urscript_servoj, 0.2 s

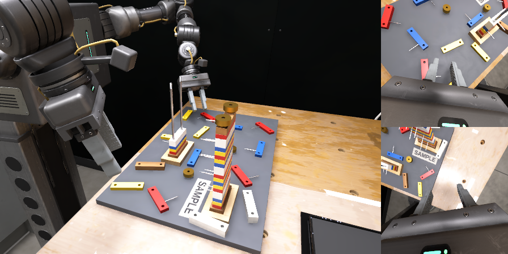R joints 140 62 -118 135 -74 16 -43, 424 -347 218, 27 13 -95, 44 -90 0, 60. L joints 105 52 -121 131 -31 -15 -80, 469 173 77, 33 -54 -77, -86 -52 0, 29. Torso joints 706. Base. Camera 612 -628 436, -19 86 -48, 98 21 -1
servoj([2.4444, 1.0762, -2.0511, 2.3475, -1.2927, 0.2781, -0.7527]) # right
rq_move(117) # right
servoj([1.8343, 0.9019, -2.1132, 2.2949, -0.5330, -0.2631, -1.3912]) # left
rq_move(187) # left
set_torso([0.706])
set_base([0.000, 0.000, 0.0000])

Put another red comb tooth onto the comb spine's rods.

servoj([2.4449, 1.0761, -2.0512, 2.3461, -1.2937, 0.2786, -0.7541]) # right
servoj([1.8405, 1.0008, -2.1428, 2.3394, -0.5740, -0.3965, -1.2736]) # left
set_base([0.000, 0.000, 0.0002])
